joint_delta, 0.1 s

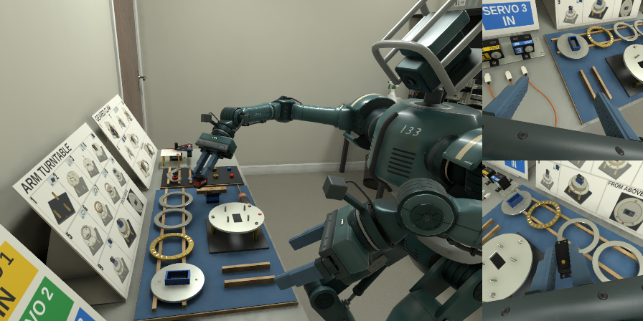R joints 87 48 -84 91 -86 43 -8, 610 -129 141, 51 59 -63, 76 -65 0, 19. L joints 76 85 -67 119 -90 49 4, 490 309 170, 66 -39 -64, -51 -86 -1, 91. Torso joints 285. Base. Camera 650 693 495, -17 -92 -36, -98 17 3

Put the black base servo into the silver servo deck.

R482475527492572530390481 B500500500
